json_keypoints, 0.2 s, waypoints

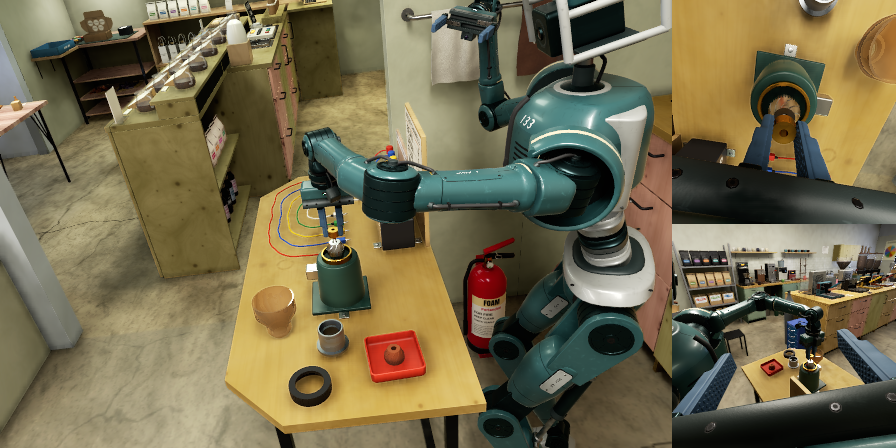R 306 -244 521, 19 98 -7, 96 -18 21, 110. L 515 182 192, 0 0 -100, 94 34 0, 23. Base. Camera 87 1086 798, 36 -78 -51, -93 -35 -12
{"right": {"points": [282.6, -361.3, 529.0, 243.3, -232.5, 507.0, 368.4, -255.3, 534.2]}, "left": {"points": [515.6, 181.6, 311.7, 535.5, 189.3, 191.6, 495.2, 174.6, 191.7]}, "base": [0.0, 0.0, 0.000]}

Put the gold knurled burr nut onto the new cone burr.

{"right": {"points": [282.5, -361.3, 529.0, 243.2, -232.5, 507.0, 368.3, -255.3, 534.2]}, "left": {"points": [515.7, 181.6, 307.5, 524.8, 185.4, 187.5, 506.0, 178.5, 187.5]}, "base": [-0.2, -0.1, 0.000]}
